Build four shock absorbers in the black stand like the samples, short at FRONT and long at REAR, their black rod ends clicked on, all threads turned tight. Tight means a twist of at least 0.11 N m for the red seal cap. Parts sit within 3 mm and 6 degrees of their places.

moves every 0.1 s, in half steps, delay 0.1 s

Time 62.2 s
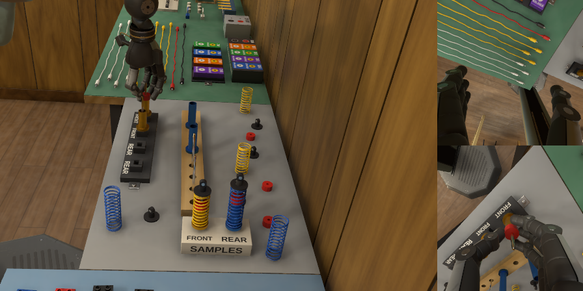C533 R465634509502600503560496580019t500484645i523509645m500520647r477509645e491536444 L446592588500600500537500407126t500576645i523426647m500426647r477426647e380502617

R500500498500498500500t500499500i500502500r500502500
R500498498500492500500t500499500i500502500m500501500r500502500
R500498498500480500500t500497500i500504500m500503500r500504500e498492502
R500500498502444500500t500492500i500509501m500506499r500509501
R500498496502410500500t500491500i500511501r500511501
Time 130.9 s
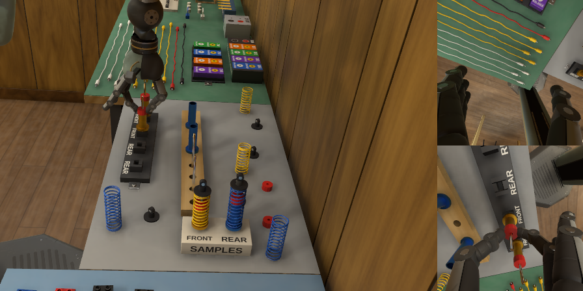C533 R466634491497600500401497514015t500484644i523584643m500517646r477578645e489525431 L446592588500600500537500407126t500576645i523426647m500426647r477426647e380502617

R498498498500560498500e502506494
R498498498500560500500
R498498498500546500500
R498498498500526500500
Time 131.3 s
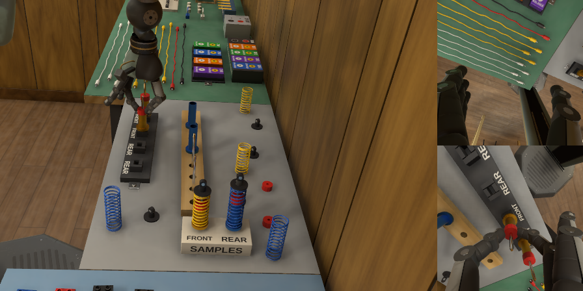C533 R466634491498600501412498548016t500484644i523584643m500517646r477578645e490526430 L446592588500600500537500407126t500576645i523426647m500426647r477426647e380502617

Rm500456470
Rt500519490m500475484
Rt500514494m500481490r500499501
Rt500509497m500488495
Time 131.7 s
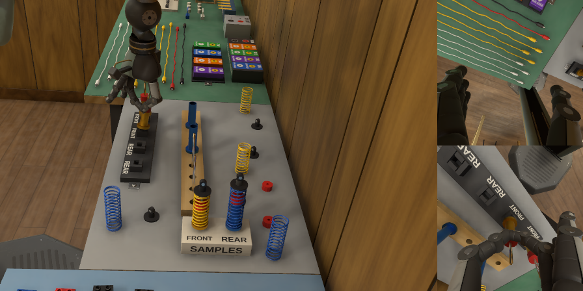C533 R466634490498600501416497555000t500493641i523584643m500502640r477578645e490526429 L446592588500600500537500407126t500576645i523426647m500426647r477426647e381502617

Rt500505499m500492498
Rt500502499m500496499
Rt500501500m500499501
Rt500499501m500502502r500501499
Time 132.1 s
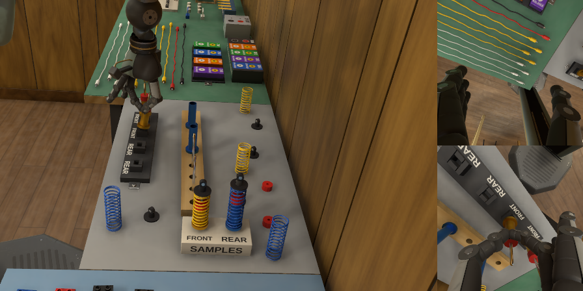C533 R466634490498600501416498555000t500491642i523584643m500503642r477577646e490526429 L446592588500600500537500407126t500576645i523426647m500426647r477426647e380502617

Rt500498501i500506496m500504503r500503498
Rt500500501i500508495r500506497
Ri500510493m500505503r500508496
Rt500497501m500509504r500510495
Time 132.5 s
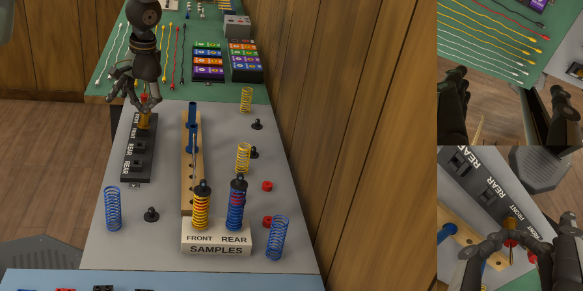C533 R466634490497600501416498555000t500490644i523587641m500503642r477581644e490526429 L446592588500600500537500407126t500576645i523426647m500426647r477426647e381502617

R502504504t500489501i500511492m500516504r500513492
R500502502t500484501m500520503r500513491
Rt500484501i500508494m500517502r500513491
Rr500509493
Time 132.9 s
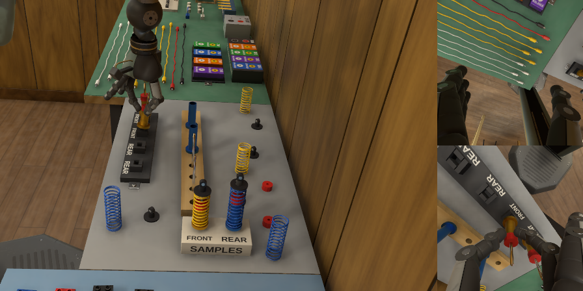C533 R466634491498600501416498554022t500480645i523596635m500519646r477594635e490527430 L446592588500600500537500407126t500576645i523426647m500426647r477426647e380502617

Rt500494500i500504497m500505500r500506495
Rt500498500i500504496m500501500
Ri500504496r500504496
Rr500504496
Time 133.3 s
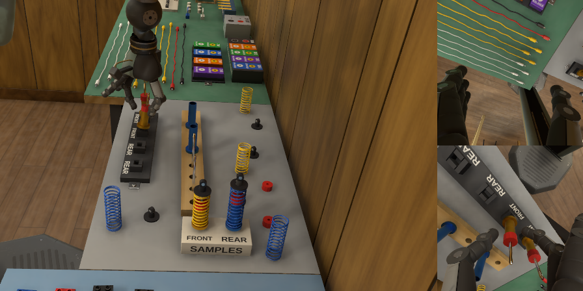C533 R466634491498600501416498554036t500472645i523599633m500526647r477599632e490527430 L446592588500600500537500407126t500576645i523426647m500426647r477426647e380502617

Ri500503498
hold
Ri500504496
hold
Ri500502498
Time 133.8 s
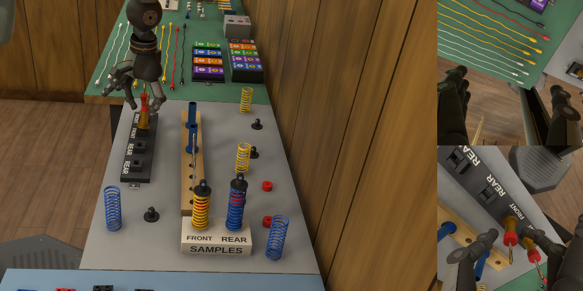C533 R466634491498600501416498554036t500472645i523601631m500526647r477599632e490527430 L446592588500600500537500407126t500576645i523426647m500426647r477426647e380502617

hold
hold
R504498506490500506500
R509498514481500515500
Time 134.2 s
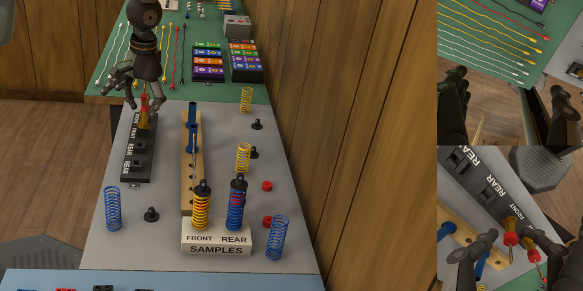C533 R467634491496600498416498554036t500472645i523603629m500526647r477599632e490526431 L446592588500600500537500407126t500576645i523426647m500426647r477426647e380502617

R509498518479500517500
R507498514483500515500
R502498506490500508500
hold
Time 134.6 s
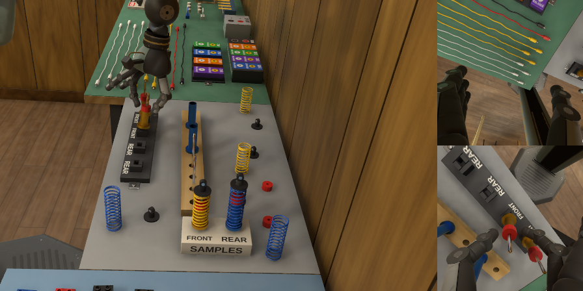C533 R468634494486598486417495555036t500472645i523603629m500526647r477599632e490527440 L446592589500600500537500407126t500576645i523426647m500426647r477426647e380502617

hold
hold
hold
hold
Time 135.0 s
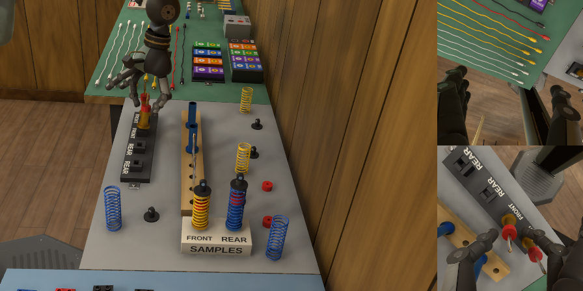C533 R468634494485598486417495555036t500472645i523603629m500526647r477599632e490527441 L446592588500600500537500407126t500576645i523426647m500426647r477426647e380502617

R500500500
hold
R500500498
hold
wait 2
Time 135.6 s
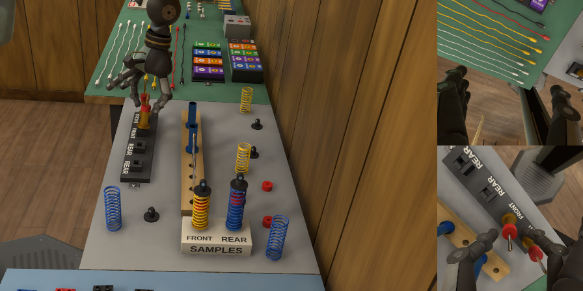C533 R468634494485598486417495555036t500472645i523603629m500526647r477599632e490527441 L446592588500600500537500407126t500576645i523426647m500426647r477426647e380502617

Rt500504500m500496500r500503497
Rt500508500m500493500
Rt500511500m500490500
Rt500503499i500499501m500496499
Rt500506498i500496503m500491497r500502498
Rt500507497i500494505m500488496r500498501
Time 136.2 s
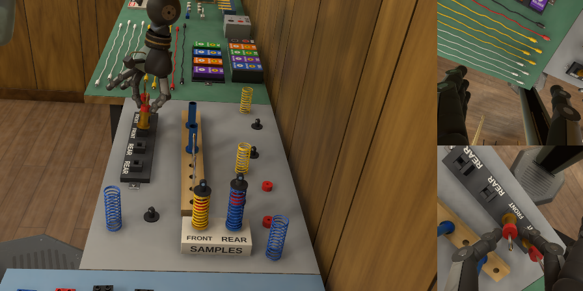C533 R468634494485598486417495555022t500479645i523603629m500519647r477598633e490527441 L446592588500600500537500407126t500576645i523426647m500426647r477426647e380502617

Rt500505498i500494505m500493498r500496503
Rt500504499i500494505m500496499
Ri500494505
Ri500493505
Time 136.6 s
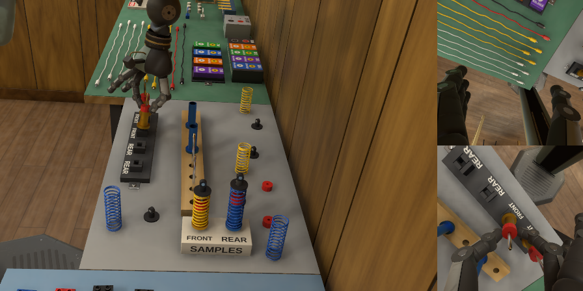C533 R468634494485598486417495555019t500480644i523596634m500517646r477592638e490527441 L446592588500600500537500407126t500576645i523426647m500426647r477426647e380502617

Ri500494504
Rt500504499m500494498r500503498
R496498494504500496500i500496502
R491498486514500489500i500496502r500502498e500492466
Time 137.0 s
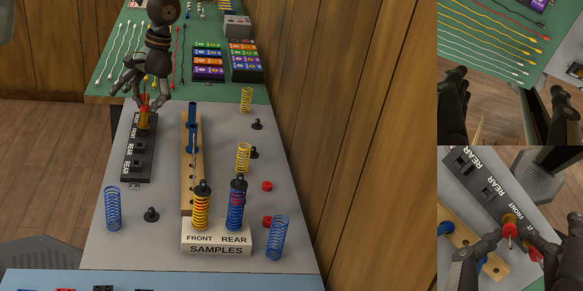C533 R468634494486598486417496555019t500480644i523589639m500517646r477591639e490527440 L446592588500600500537500407126t500576645i523426647m500426647r477426647e380502617

R489498482521500487500t500505499i500496502
R487498483523500487500i500497502m500493498
R489498486518500489500i500497502r500495503
Ri500497502m500492498r500493504
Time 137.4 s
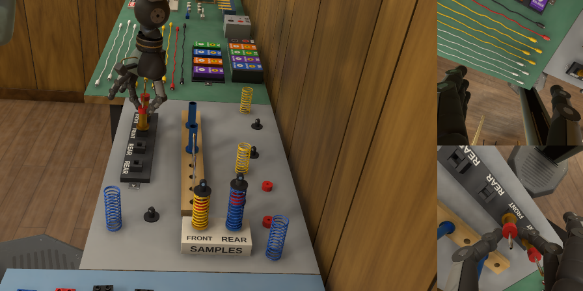C533 R466634491495600500416496554019t500481645i523585641m500517646r477592637e490526429 L446592588500600500537500407126t500576645i523426647m500426647r477426647e380502617

R498500498t500505498r500493504
R500502500t500506498i500497501r500494503
Ri500497501m500491497r500494503
R498500498r500495503
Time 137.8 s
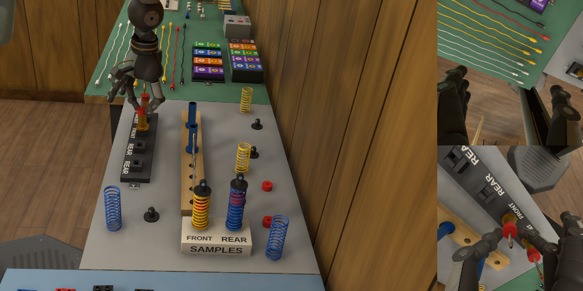C533 R467634491496600502416496554019t500481645i523581643m500517646r477584642e490527429 L446592588500600500537500407126t500576645i523426647m500426647r477426647e380502617

Rt500506498i500498501r500495502
R498500498t500507498i500498501m500490497
R498500498r500497501
hold
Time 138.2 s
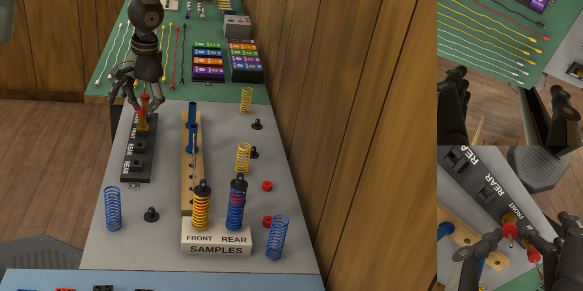C533 R466634491496600502416496554018t500481645i523579644m500517646r477579644e490527429 L446592588500600500537500407126t500576645i523426647m500426647r477426647e380502617

Rm500489496
hold
hold
R498498498t500507498
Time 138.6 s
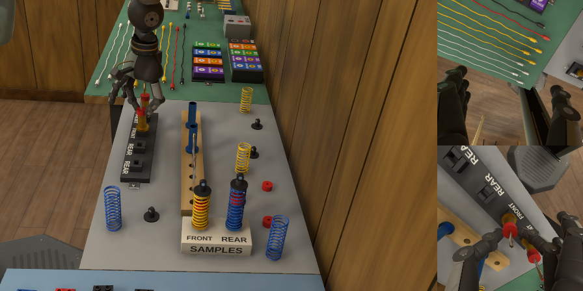C533 R466635491496600502416496554018t500481645i523579645m500517646r477578645e490527429 L446592588500600500537500407126t500576645i523426647m500426647r477426647e380502617

hold
R498498498m500488495
Rt500508497
hold
Rt500506498m500491497
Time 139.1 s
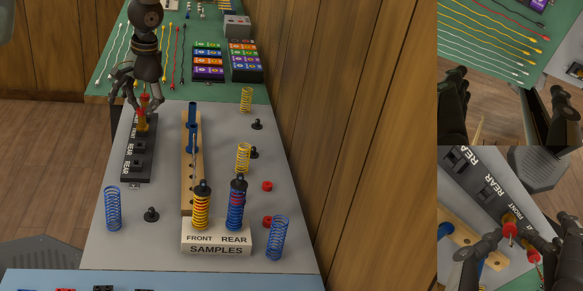C533 R466635491496600502416496554017t500481645i523579645m500516646r477578645e490527429 L446592588500600500537500407126t500576645i523426647m500426647r477426647e380502617

Rt500502499m500497499
Rt500499500m500501500
hold
R498500498t500499500
Rt500499500m500501500
Rt500497500i500502499m500503500r500502499
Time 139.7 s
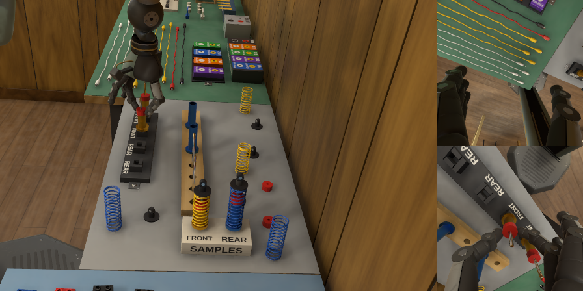C533 R466635491496600502416496554021t500480645i523579645m500518647r477578645e490527429 L446592588500600500537500407126t500576645i523426647m500426647r477426647e380502617

Rt500493500i500509495m500507500r500509495
Ri500514492m500506500r500514493
Rt500496500i500514492m500504500r500518489
Ri500512492r500514491
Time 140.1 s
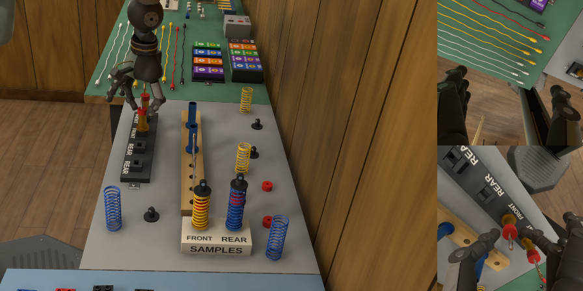C533 R466635491496600502416496554033t500474645i523590638m500525647r477590638e490527429 L446592588500600500537500407126t500576645i523426647m500426647r477426647e380502617

Ri500510493r500511492
Ri500509493r500507495
R498498498r500504496
hold
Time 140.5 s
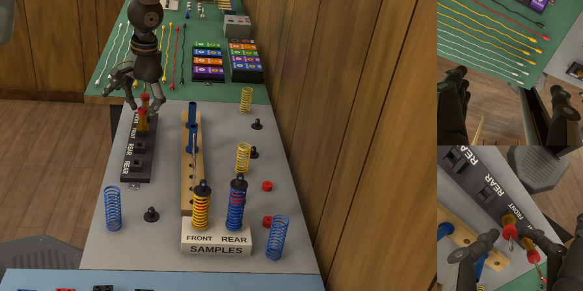C533 R466635491496600502416496554034t500474645i523601630m500525647r477602630e490527429 L446592588500600500537500407126t500576645i523426647m500426647r477426647e380502617

hold
Rr500504496
Rr500504496
Rr500504496
Rr500504496
Rr500504496
Rr500504496
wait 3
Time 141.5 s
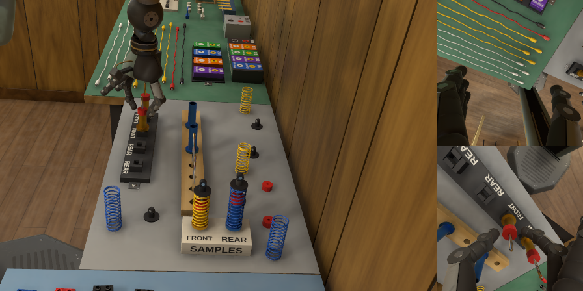C533 R466635491496600502416496554034t500474645i523602629m500525647r477598633e490527429 L446592588500600500537500407126t500576645i523426647m500426647r477426647e380502617

Rr500504496
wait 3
Rr500504496
R500498498500494500500r500506494
R500498498500480498500
R500498498502444498500
R498498498502408500500r500504496e495484516
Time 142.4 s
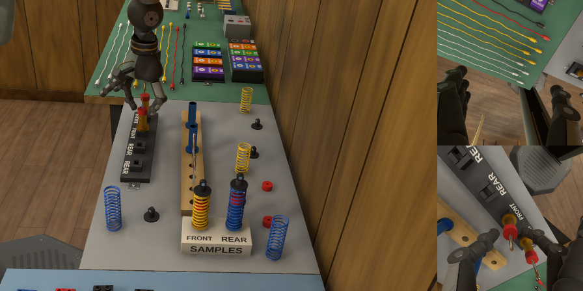C533 R466634491497600501407496536034t500474645i523602629m500525647r477599632e490526430 L446592588500600500537500407126t500576645i523426647m500426647r477426647e380502617

R498498500500392500500
R500496500500386498500
R500498500502388498500e495482520
R498498500502388498500
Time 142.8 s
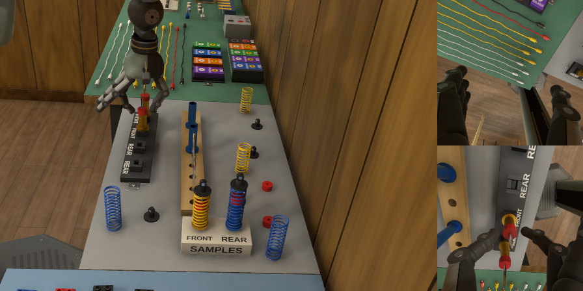C533 R466634491497600498406497465034t500474645i523602629m500525647r477599633e489523433 L446592588500600500537500407126t500576645i523426647m500426647r477426647e380502617

R498498498502388500500r500504496
R498498498502392500500e495482514
R498498498502410500500
R498498498502432500500
